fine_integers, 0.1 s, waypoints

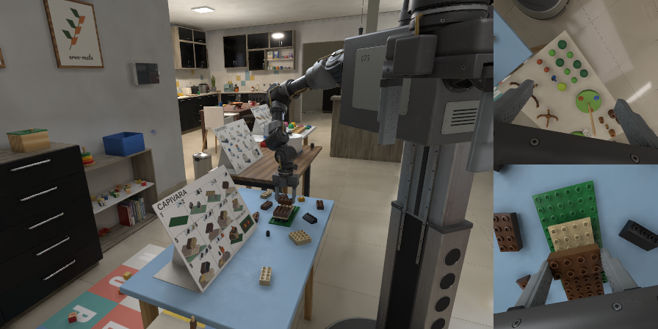R 218 -421 78, 0 0 -100, -78 62 0, 62. L 411 418 537, 0 0 -100, 0 100 0, 110. Base. Camera 690 667 619, -25 -92 -30, -96 27 -3
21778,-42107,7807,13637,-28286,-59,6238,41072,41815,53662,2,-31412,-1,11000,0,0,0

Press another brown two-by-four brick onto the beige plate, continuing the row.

21830,-42224,7726,13665,-28289,-57,5265,40985,41839,53638,3,-31415,1,11000,-51,-4,-6
